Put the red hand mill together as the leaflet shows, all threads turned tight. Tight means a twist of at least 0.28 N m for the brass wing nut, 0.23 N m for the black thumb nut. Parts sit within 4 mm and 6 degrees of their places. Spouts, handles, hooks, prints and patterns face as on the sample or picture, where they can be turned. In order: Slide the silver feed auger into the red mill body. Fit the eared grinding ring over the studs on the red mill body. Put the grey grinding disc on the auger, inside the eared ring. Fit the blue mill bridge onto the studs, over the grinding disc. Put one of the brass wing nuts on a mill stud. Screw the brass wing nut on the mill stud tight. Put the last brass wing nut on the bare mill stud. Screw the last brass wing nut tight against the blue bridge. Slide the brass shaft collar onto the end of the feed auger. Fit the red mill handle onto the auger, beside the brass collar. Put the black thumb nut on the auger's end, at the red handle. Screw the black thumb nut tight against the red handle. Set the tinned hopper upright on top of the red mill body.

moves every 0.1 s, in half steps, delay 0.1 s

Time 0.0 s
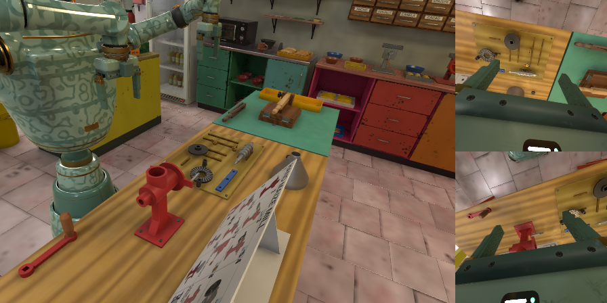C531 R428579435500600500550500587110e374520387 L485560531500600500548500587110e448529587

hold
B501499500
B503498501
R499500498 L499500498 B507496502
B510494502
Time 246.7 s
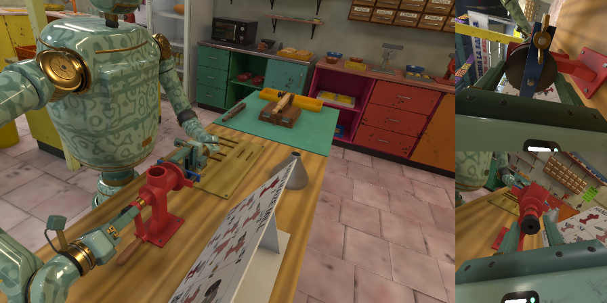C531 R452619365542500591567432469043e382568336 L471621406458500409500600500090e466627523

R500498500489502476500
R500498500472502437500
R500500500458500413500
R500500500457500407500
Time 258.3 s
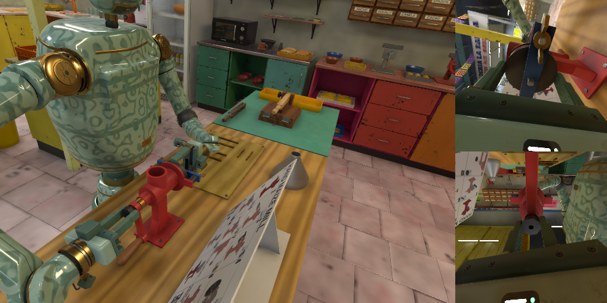C531 R452619366542501591410505542030e380569336 L471621406458500409500600500090e466627523

R501498502545500592500
R501498502545500592500
R501498502545500592500
R501498502546500594500
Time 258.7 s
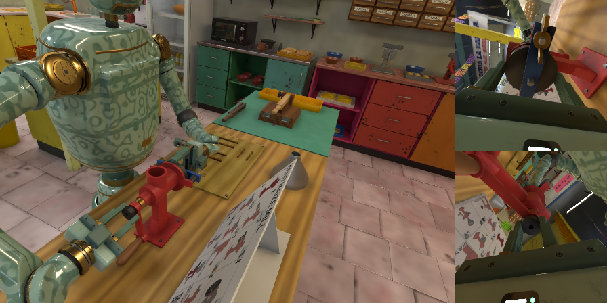C531 R452619366542501591433433532030e380569336 L471621406458500409500600500090e466627523

R501498502545500592500
R503498501545500592500
R503498501545500592500
R503498501545502592500
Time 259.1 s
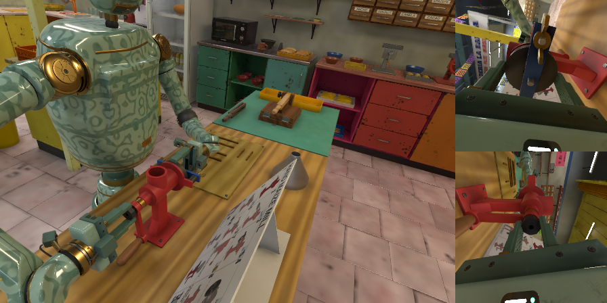C531 R452619366542501591496400503030e381569336 L471621406458500409501600500090e466627523

R503498501546502594500
R503498501545502592500
R503500501542502587500
R503500501530502557500
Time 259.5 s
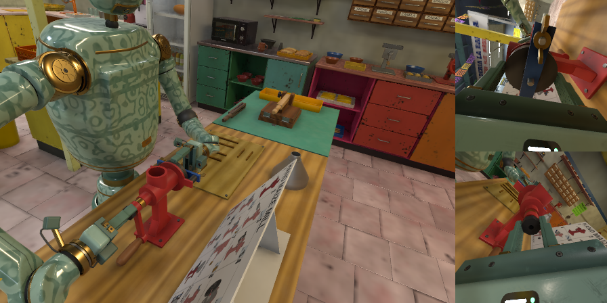C531 R452619366542501591560425473030e381569336 L471621406458500409500600500090e466627523

hold
hold
R503500501502502499500
hold
R500500500500500500500
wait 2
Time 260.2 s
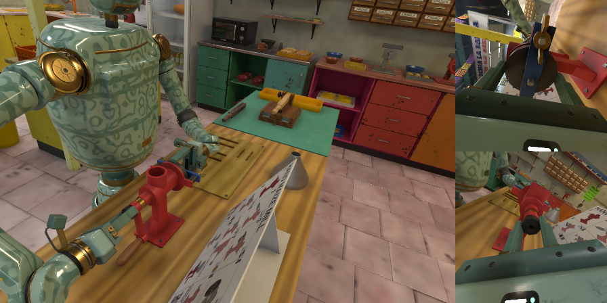C531 R452619366542501591568433470030e381569336 L471621406458500409500600500090e466627523

hold
R500500500500500500513
hold
hold
hold
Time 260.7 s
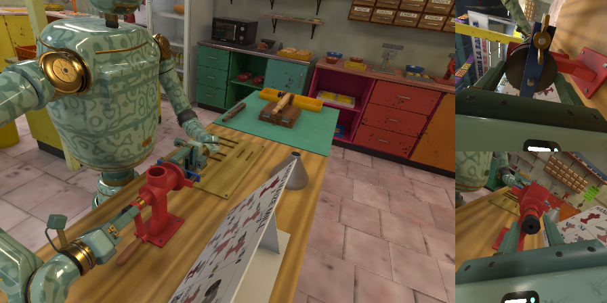C531 R452619366542501591568433470043e381569336 L471621406458500409500600500090e466627523

R500498500499500498500
R501498502488502470500
R501500502470502431500
R500500500460500412500
R500500500457500407500
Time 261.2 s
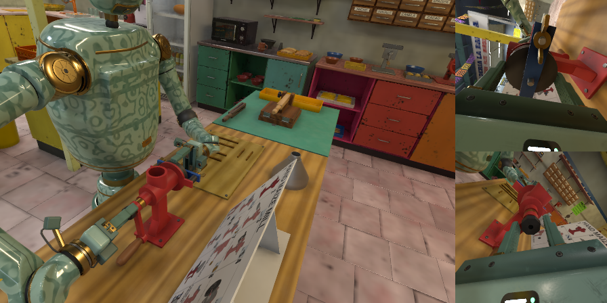C531 R452619366542500591541411481043e381569336 L471621406458500409500600500090e466627523

R500498500457500407500
R498500501457500407500
R498500501457500407500
R500500500457500407500
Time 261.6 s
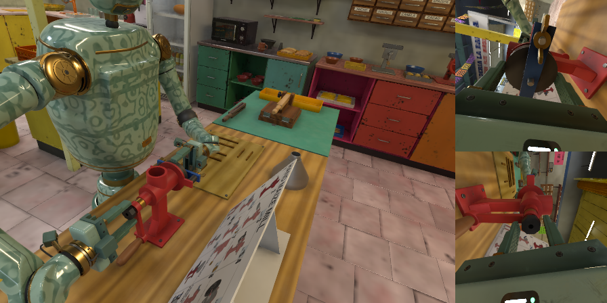C531 R452619366542500591464408517043e381570336 L471621406458500409500600500090e466627523

R501498502457500407500
R499500503457500407500
R500498500457502407500
R500498500457502407500
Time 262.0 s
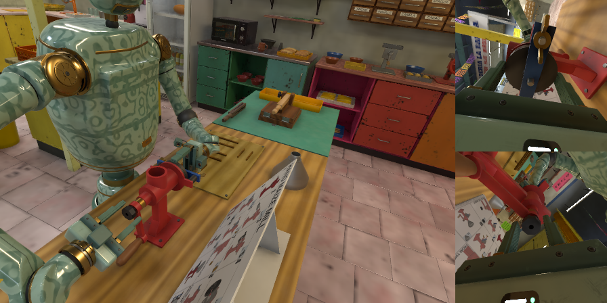C531 R452619366542500591415464539043e380570336 L471621406458500409500600500090e466627523

R500500500457500407500
R500500500456500405500
R500500500457500407500
R498500501457500407500
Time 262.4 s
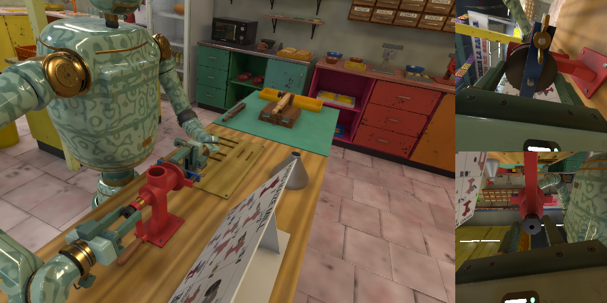C531 R452619366542500591417540538043e380571337 L471621406458500409500600500090e466627523

R498498501456502405500
R498498501457502407500
R500498500457500407500
R500500500457500407500
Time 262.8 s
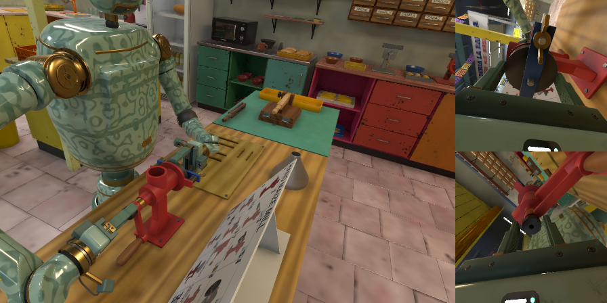C531 R452619366542500591467593515043e379571337 L471621406458500409501600500090e466627523

R500500500457500407500e502494499
R500500500457500407500
R500498500456502405500
R498500501457502407500
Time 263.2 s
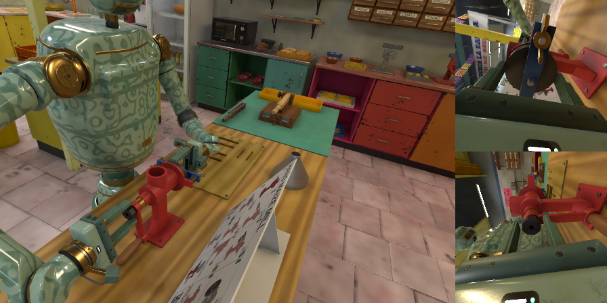C531 R452619366542500591537591482043e380570337 L471621406458500409500600500090e466627523

R500500500471500436500
R500500500488500474500
hold
hold
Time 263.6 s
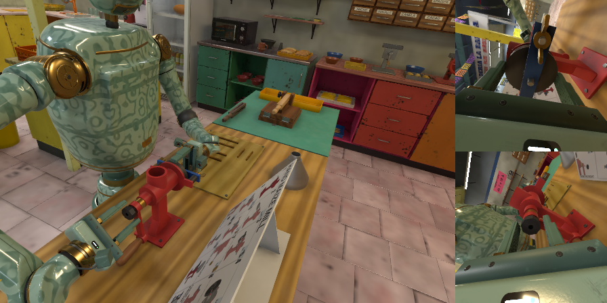C531 R452619366542500591561574471043e379571337 L471621406458500409500600500090e466627523

R500498500500500500460
R500498500500500500460
R501500502500500500465
hold
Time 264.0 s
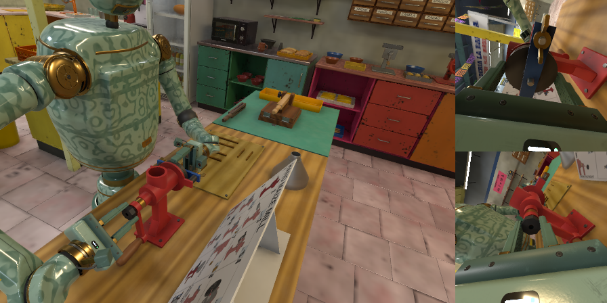C531 R452619366542500591561574471030e379571337 L471621406458500409501600500090e466627523

R501500502501500502500
R501500502514500529500
R501500502531500566500
R501500502540498588500
R501500502543498593500
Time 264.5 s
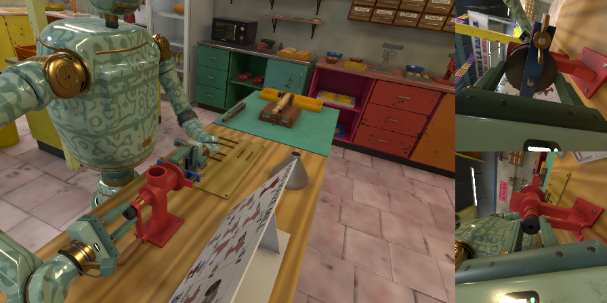C531 R452619366542500591525596488030e379570337 L471621406458500409501600500090e466627523

R499498503543500593500
R499498503544500595500
R501498502545498592500
R501498502545498592500
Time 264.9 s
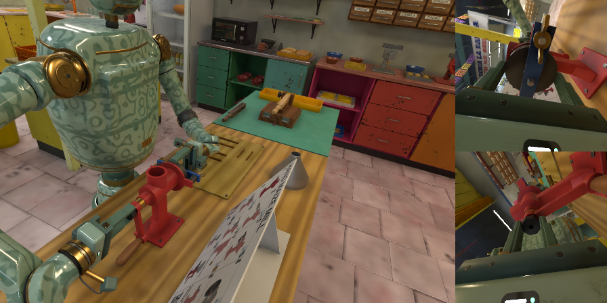C531 R452619366543501590456587520030e380570336 L471621406458500409500600500090e466627523

R501498502545498592500
R501498502545500592500
R501498502545500592500
R501498502546500594500
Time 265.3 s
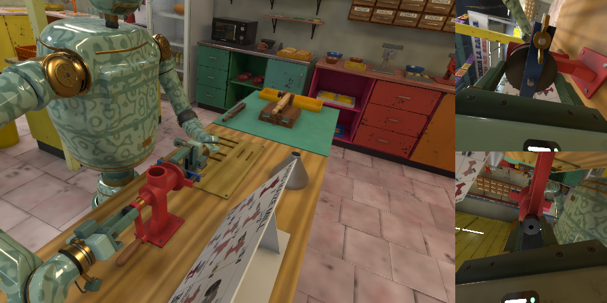C531 R452619366542501591413528540030e380570336 L471621406458500409500600500090e466627523

R501498502545500592500
R501498502545500592500
R501498502537500576500
R501498502524500549500
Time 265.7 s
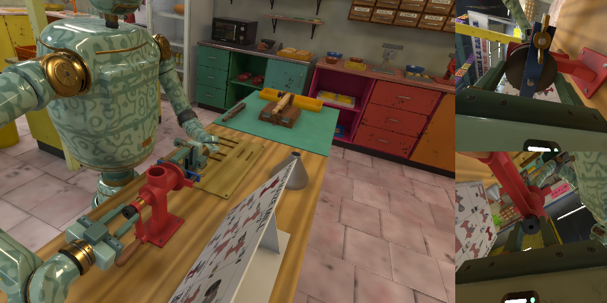C531 R452619366542501591418457538030e380570336 L471621406458500409500600500090e466627523

R501498502519500533500
R501498502517500530500
R501498502517500530500
R501498502515500531500
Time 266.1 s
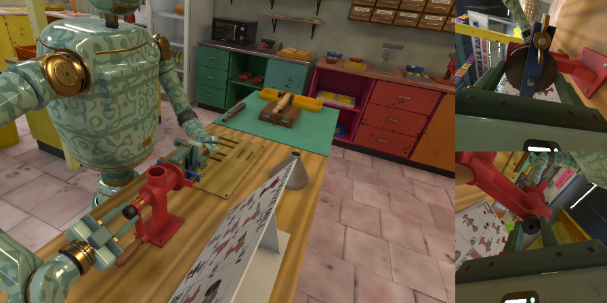C531 R452619366542501591432434532030e380570336 L471621406458500409500600500090e466627523

R501498502524500549500
R501498502536500574500
R501498502543500589500
R501498502545500592500
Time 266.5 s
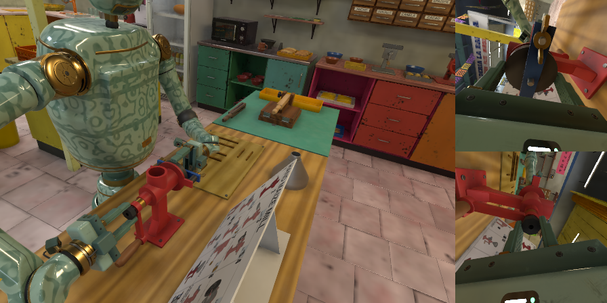C531 R452619366542501591476404512030e380569336 L471621406458500409500600500090e466627523

R501498502545500592500
R501498502545500592500
R501498502545500592500
R501498502544500591500
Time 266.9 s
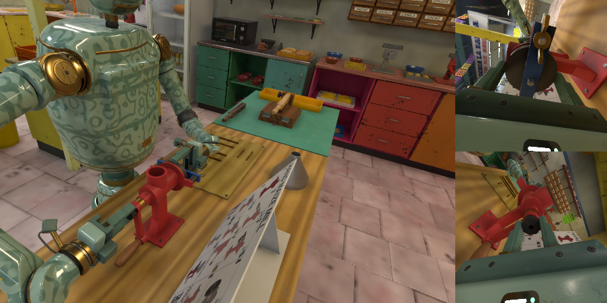C531 R452619366542501591544412480030e380569336 L471621406458500409500600500090e466627523

R501500502532500565500
R501500502515500526500
hold
hold
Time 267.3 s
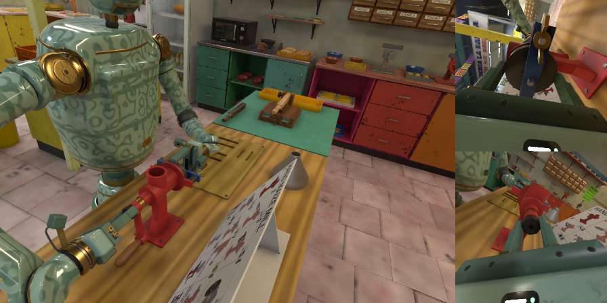C531 R452619366542501591567433469030e381569336 L471621406458500409501600500090e466627523

R501500502502500499513
hold
R501498502
hold
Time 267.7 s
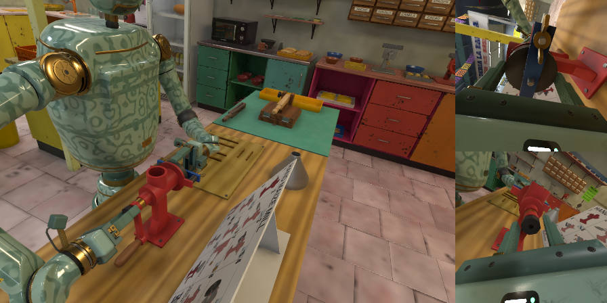C531 R452619366542500591567433469043e381569336 L471621406458500409500600500090e466627523

R500498500494500487500
R500500500477500453500
R500500500464500421500
R498500501458500408500
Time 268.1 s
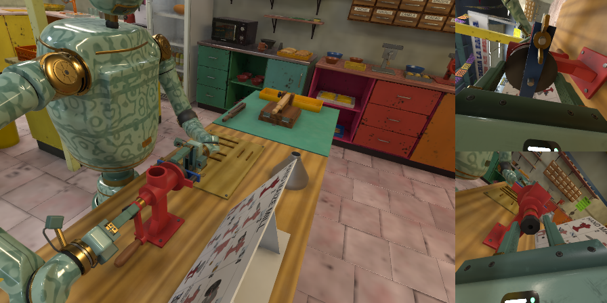C531 R452619366542500591541411481043e381570336 L471621406458500409500600500090e466627523

R498500501457500407500
R500498500457500407500
R500500500457500407500
R498500501457502407500
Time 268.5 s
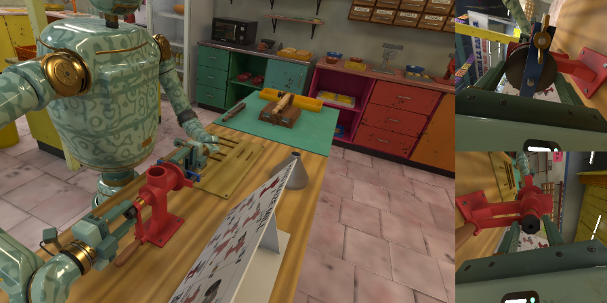C531 R452619366542500591472405513043e380570336 L471621406458500409500600500090e466627523

R498498501457502407500
R500498500457500407500
R500500500457500407500
R500500500457500407500
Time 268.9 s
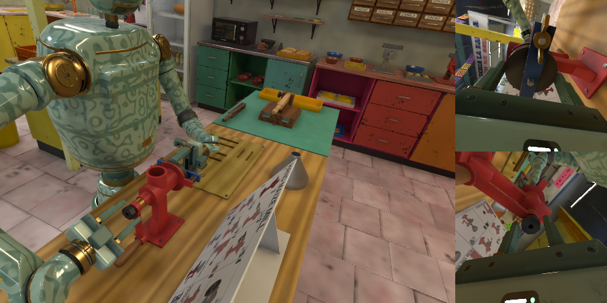C531 R452619366542500591419455538043e380570336 L471621406458500409500600500090e466627523

R501500502458500408500e506496498
R501500502457500407500
R500498500456502405500
R498500501458502408500
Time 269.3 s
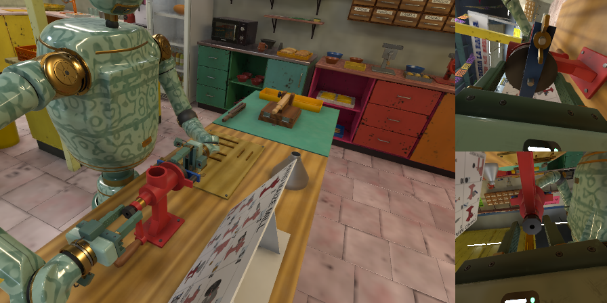C531 R452619366542500591411522541043e381570336 L471621406458500409500600500090e466627523

R500498500457500407500
R498500501455500408500
R498500501457502407500
R500498500457500407500
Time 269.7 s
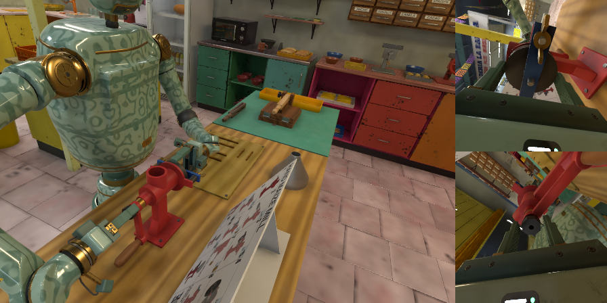C531 R452619366542500591459589519043e380570336 L471621406458500409500600500090e466627523

R500498500457500407500
R500500500457500407500
R500500500457502407500
R500500500457502407500
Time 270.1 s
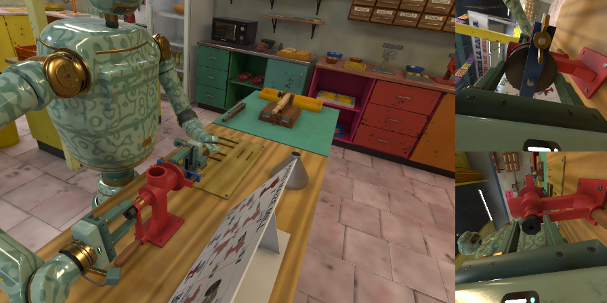C531 R452619366542500591528595487043e380571337 L471621406458500409500600500090e466627523

R500498500461500418500
R498500501478500455500
R499500503493500485500
hold
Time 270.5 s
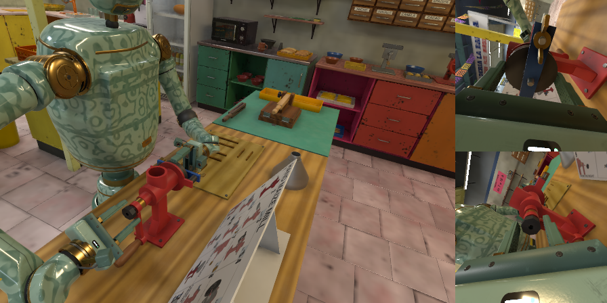C531 R452619366542500591561574471043e379571337 L471621406458500409500600500090e466627523

R500498500
R500498500500500500460
R500500500500500500460
R500500500500500500460
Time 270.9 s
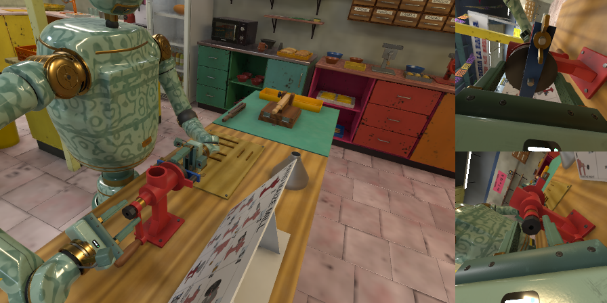C531 R452619366542500591561573471031e379571337 L471621406458500409500600500090e466627523

R500500500500500500490
R500500500506500513490
R500500500523500547490
R500500500536500579500
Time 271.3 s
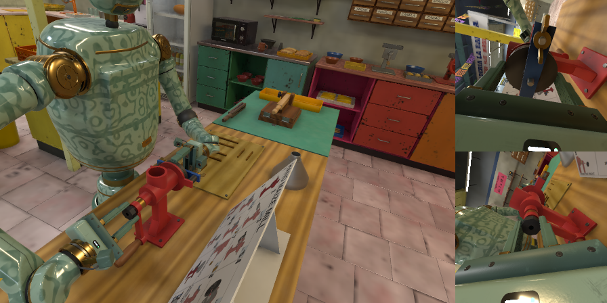C531 R452619366542500591549584477030e379571337 L471621406458500409500600500090e466627523

R498500501542500592500
R498500501543500593500
R498500501543498593500
R498498501544498591500
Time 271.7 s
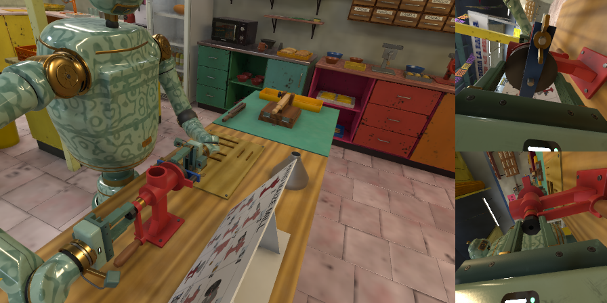C531 R452619366543501590481598508030e380570337 L471621406458500409500600500090e466627523

R498498501545498592500
R500498500545498592500
R500498500545498592500
R500498500545500592500
